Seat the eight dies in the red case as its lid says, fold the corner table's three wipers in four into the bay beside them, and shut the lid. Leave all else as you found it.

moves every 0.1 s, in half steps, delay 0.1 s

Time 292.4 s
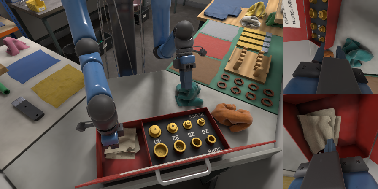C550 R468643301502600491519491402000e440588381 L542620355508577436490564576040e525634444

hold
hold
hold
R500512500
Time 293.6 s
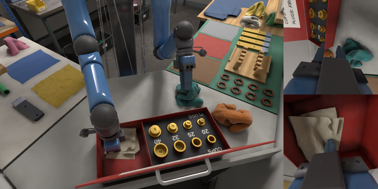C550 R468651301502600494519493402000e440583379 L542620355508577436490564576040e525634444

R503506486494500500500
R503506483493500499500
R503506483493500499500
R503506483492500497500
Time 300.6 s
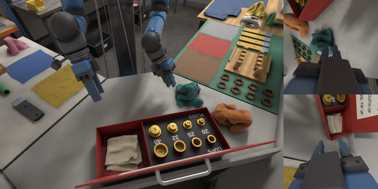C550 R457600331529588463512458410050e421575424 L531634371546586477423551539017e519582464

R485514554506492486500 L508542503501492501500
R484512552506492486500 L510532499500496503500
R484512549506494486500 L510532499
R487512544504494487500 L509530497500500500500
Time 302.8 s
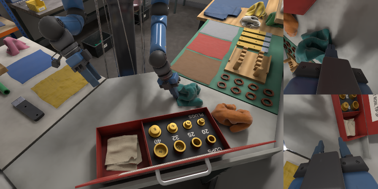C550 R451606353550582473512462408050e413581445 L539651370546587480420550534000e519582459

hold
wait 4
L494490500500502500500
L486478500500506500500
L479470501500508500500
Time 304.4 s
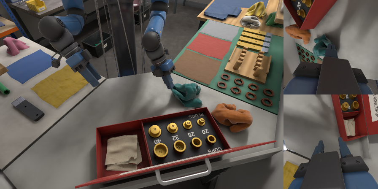C550 R451606353550582473512462408050e413581445 L529630367542585467433553551000e519582465

L479430484496528496500
L479430484496528496500
L479430484494528494500
L479430484494528494500
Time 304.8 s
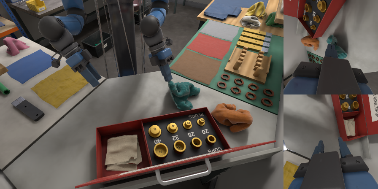C550 R451606353550582473512462408050e413581445 L524614364536582455447557563000e520582467

L480430486496528496500
L480426486493526496500
L480420483492524494500
L482416481492524494500
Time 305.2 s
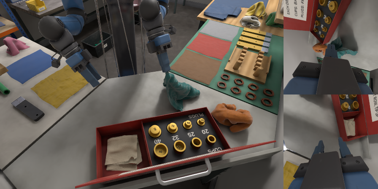C550 R451606353550582473512462408050e413581445 L519598361529578445463562569000e519582466

L483416483490522496500
L485418484489520497500
L486416483489518497500
L486416483489518497500
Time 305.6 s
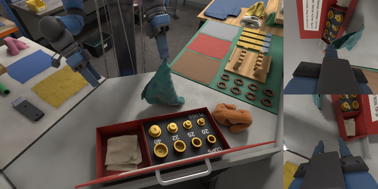C550 R451606353550582473512462408050e413581445 L516579357521573435477568569000e518582460

L485418484489518497500
L485420484489518497500
L487426484490518496500
L492442489493514499500
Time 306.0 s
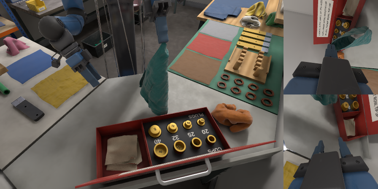C550 R451606353550582473512462408050e413581445 L512561353513567427488575566000e516581451

L493462493494508500500
L497480497
hold
hold
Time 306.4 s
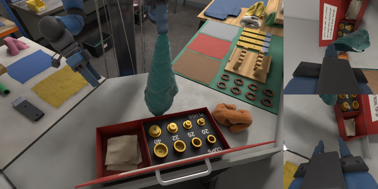C550 R451606353550582473512462408050e413581445 L511554352510564424492577564000e515580445

hold
hold
hold
hold
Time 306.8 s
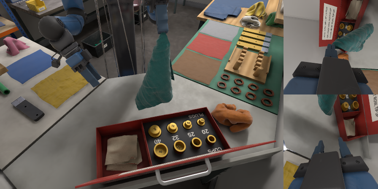C550 R451606353550582473512462408050e413581445 L511554352510564424492577564000e515580445

hold
hold
hold
hold
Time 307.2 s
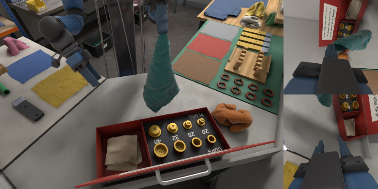C550 R451606353550582473512462408050e413581445 L511554352510564424492577564000e515580445

hold
hold
hold
hold
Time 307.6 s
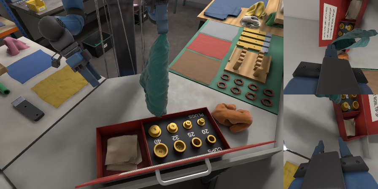C550 R451606353550582473512462408050e413581445 L511554352510564424492577564000e515580445

hold
hold
hold
hold
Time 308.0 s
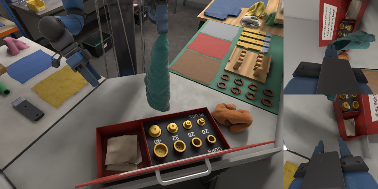C550 R451606353550582473512462408050e413581445 L511554352510564424492577564000e515580445

hold
hold
hold
hold
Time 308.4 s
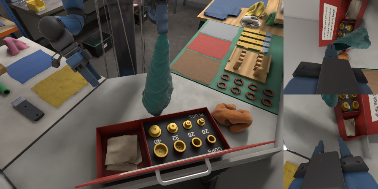C550 R451606353550582473512462408050e413581445 L511554352510564424492577564000e515580445

hold
hold
hold
hold
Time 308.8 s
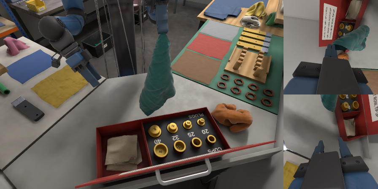C550 R451606353550582473512462408050e413581445 L511554352510564424492577564000e515580445

hold
hold
hold
hold
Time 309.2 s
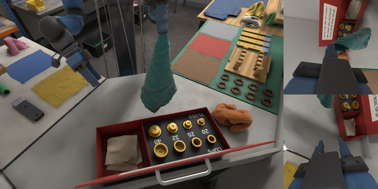C550 R451606353550582473512462408050e413581445 L511554352510564424492577564000e515580445

hold
hold
hold
hold
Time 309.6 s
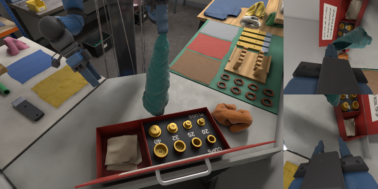C550 R451606353550582473512462408050e413581445 L511554352510564424492577564000e515580445

hold
hold
hold
hold
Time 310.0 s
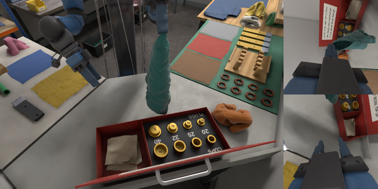C550 R451606353550582473512462408050e413581445 L511554352510564424492577564000e515580445

hold
hold
hold
hold
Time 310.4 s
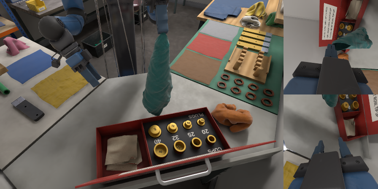C550 R451606353550582473512462408050e413581445 L511554352510564424492577564000e515580445

hold
hold
hold
hold
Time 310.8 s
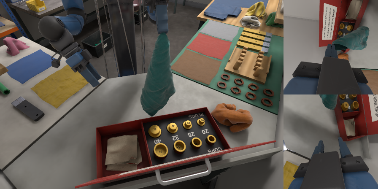C550 R451606353550582473512462408050e413581445 L511554352510564424492577564000e515580445

hold
hold
hold
hold
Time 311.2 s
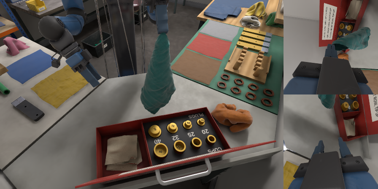C550 R451606353550582473512462408050e413581445 L511554352510564424492577564000e515580445

hold
hold
hold
hold
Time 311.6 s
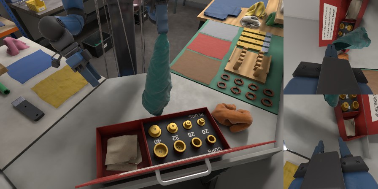C550 R451606353550582473512462408050e413581445 L511554352510564424492577564000e515580445

hold
hold
hold
hold
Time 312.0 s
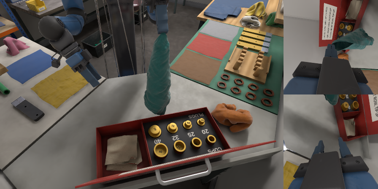C550 R451606353550582473512462408050e413581445 L511554352510564424492577564000e515580445

hold
hold
hold
hold
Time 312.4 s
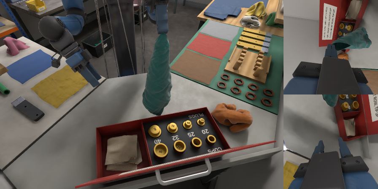C550 R451606353550582473512462408050e413581445 L511554352510564424492577564000e515580445

hold
hold
hold
hold
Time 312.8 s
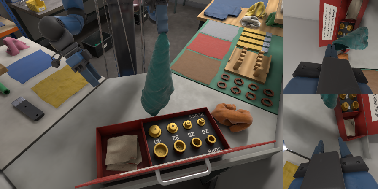C550 R451606353550582473512462408050e413581445 L511554352510564424492577564000e515580445

hold
hold
hold
hold
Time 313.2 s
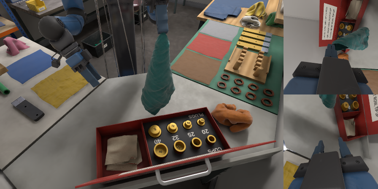C550 R451606353550582473512462408050e413581445 L511554352510564424492577564000e515580445

hold
hold
hold
hold
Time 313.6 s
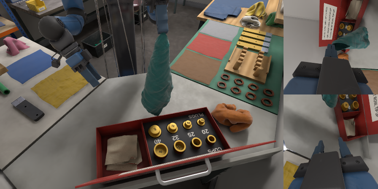C550 R451606353550582473512462408050e413581445 L511554352510564424492577564000e515580445

hold
hold
hold
hold
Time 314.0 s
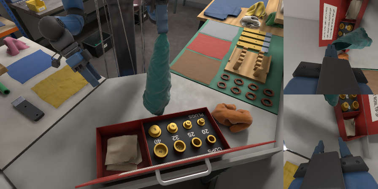C550 R451606353550582473512462408050e413581445 L511554352510564424492577564000e515580445

hold
hold
hold
hold
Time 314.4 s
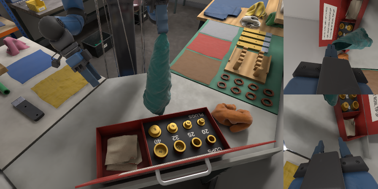C550 R451606353550582473512462408050e413581445 L511554352510564424492577564000e515580445

hold
hold
hold
hold
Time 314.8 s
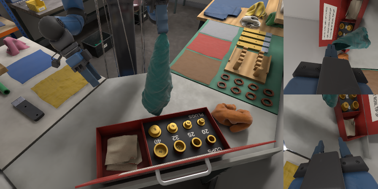C550 R451606353550582473512462408050e413581445 L511554352510564424492577564000e515580445

hold
hold
hold
hold
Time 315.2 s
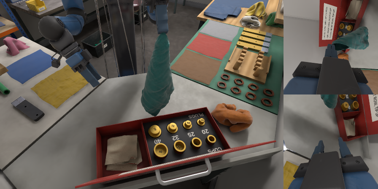C550 R451606353550582473512462408050e413581445 L511554352510564424492577564000e515580445

hold
hold
hold
hold
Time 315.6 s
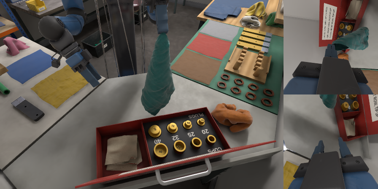C550 R451606353550582473512462408050e413581445 L511554352510564424492577564000e515580445

hold
hold
hold
hold
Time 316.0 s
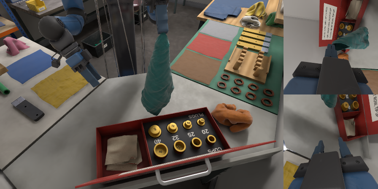C550 R451606353550582473512462408050e413581445 L511554352510564424492577564000e515580445

hold
hold
hold
hold
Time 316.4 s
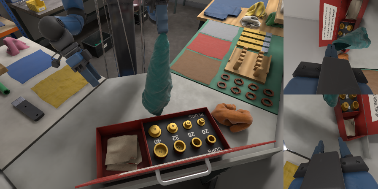C550 R451606353550582473512462408050e413581445 L511554352510564424492577564000e515580445

hold
hold
hold
hold
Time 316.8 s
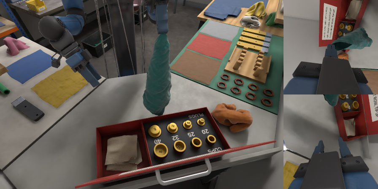C550 R451606353550582473512462408050e413581445 L511554352510564424492577564000e515580445

hold
R501498504501502499500 L500500500500498503500
R504500507501504496500 L500500500500492508500
R507500507501508496500 L500500500498488513500
R508500509503510494500 L500498500498486516500
R510502513503512494500 L500498500497482520500
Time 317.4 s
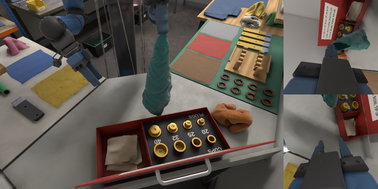C550 R451606354551581472508463407050e413581447 L511554352510564424484576563000e515580445

R511502514503516492500 L500500500498480521500
R511502514503518492500 L500500500498482521500
R511500514503518492500 L500498500498482521500
R511502517503516492500 L500498500497480523500
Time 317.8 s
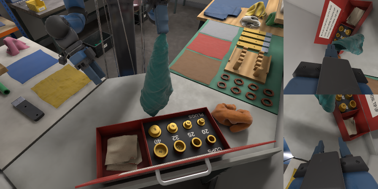C550 R454606357552579468495465406050e412582452 L511555352510565425464573558000e515579444

R511502517504516490500 L500498500497480523500
R513502516506518492500 L500500500498480521500
R513502516504518493500 L500500500498480521500
R513502516503516492500 L500500500498482521500
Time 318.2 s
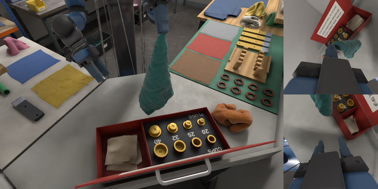C550 R456607360553577463480469407050e412582458 L511554352511566425444566550000e515579443

R513502516503516492500 L500498500498482521500
R513502516503518492500 L500498500498480521500
R511502514504518490500 L500500500498480521500
R511500514504516490500 L500500500498482521500
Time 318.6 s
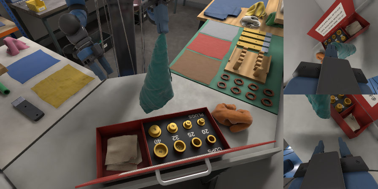C550 R459608364552574458466473410050e410582464 L511554352511567426427556539000e515579442

R511502517503516492500 L501500499498482521500
R511502517503516492500 L501500499498480521500
R513502516504518490500 L500500500497480523500
R511502514503518492500 L499498501496480521500
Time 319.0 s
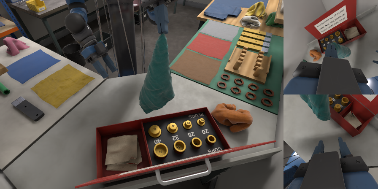C550 R462608367552572454453478414050e408581469 L512554351511567427414543527000e515579441

R511502517504516493500 L500498500498480521500
R511500517504516490500 L500500500498482521500
R511502514504518490500 L500500500498482521500
R511502514503518492500 L500500500498480521500
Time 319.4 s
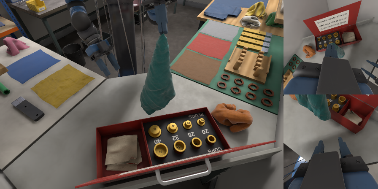C550 R464608370550570449441484421050e405580473 L511554351510568427405528512000e515579441

R513502516503516492500 L499498499498480521500
R511502517504516493500 L499498499498482521500
R510502516504516493500 L500500500498482521500
R510502516504516490500 L500500500498480521500
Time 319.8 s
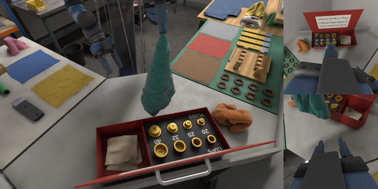C550 R467609374547569444430491429050e402579476 L511554351510569428401512498000e514578440

R511502514503516492500 L500500500498480521500
R510502513503514494500 L500500500497482520500
R507500510503512494500 L501500499497484517500
R506500509503508494500 L501498499497488514500
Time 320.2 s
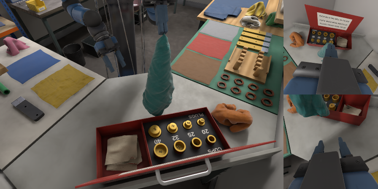C550 R469610377544567441422497438050e398579477 L511554351509569428402496483000e514578440

R504502507501506496500 L500498500500492511500
L501500501500494506500
L500500500
hold
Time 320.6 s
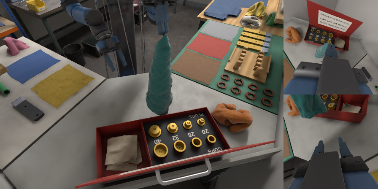C550 R470610378543567439419500442050e397578477 L512554351509569428404487476000e515578439

hold
hold
hold
hold
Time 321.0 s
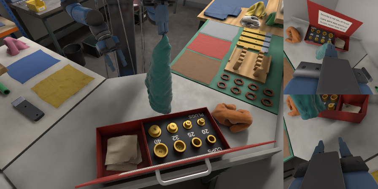C550 R470610378543567439419500442050e397578477 L511554351509569428404488476000e514578439

hold
hold
hold
hold
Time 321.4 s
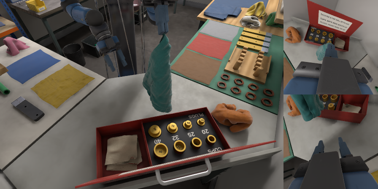C550 R470610378543567439419500442050e397578477 L511554351509569428404488476000e515578439

hold
hold
hold
hold
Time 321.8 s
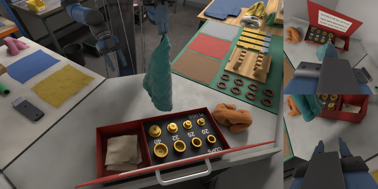C550 R470610378543567439419500442050e397578477 L511554351509569428404488476000e515578439

R510496496499504499500
R523492492496508499500
R538488488496510499500
R551486484494514497500
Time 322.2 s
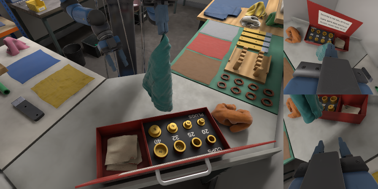C550 R472609377542566437417499444050e397579475 L511554351509569428404488476000e514578439

R557482481493516496500
R560482481493518496500
R560482481493516496500
R553484482493514496500
